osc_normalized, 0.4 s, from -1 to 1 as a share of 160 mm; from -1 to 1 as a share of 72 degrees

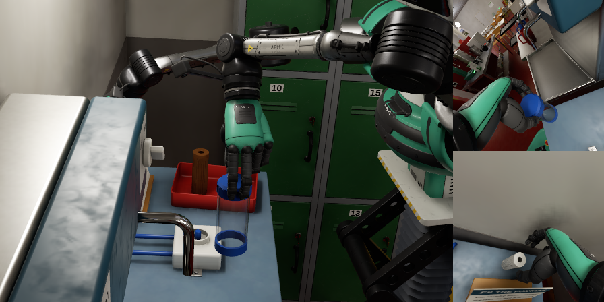R 684 -223 151, -1 0 -100, 90 -44 -1, 63, tips 15 8 125, 24 85 125, 6 85 125, -10 40 66, -22 39 59. L 446 197 294, 0 0 -100, 3 -100 0, 49, tips 15 -15 124, 24 -79 126, 6 -79 125, -10 -43 56, -22 -42 51. Base. Camera 614 1205 885, -13 -88 -46, -99 12 5

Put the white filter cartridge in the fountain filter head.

[0.027, -0.024, -0.223, 0.000, 0.000, 0.000, -0.09, 0.000, 0.025, 0.000, -0.002, -0.050, 0.001, 0.000, -0.047, 0.000, 0.000, 0.000, 0.000, 0.000, 0.000, 0.000, 0.000, 0.000, 0.000, 0.000, 0.000, 0.000, 0.30, 0.000, 0.000, 0.000, 0.000, 0.000, 0.000, 0.000, 0.000, 0.000, 0.000, 0.000, 0.000, 0.000, 0.000, 0.000, 0.000, 0.000, 0.000]
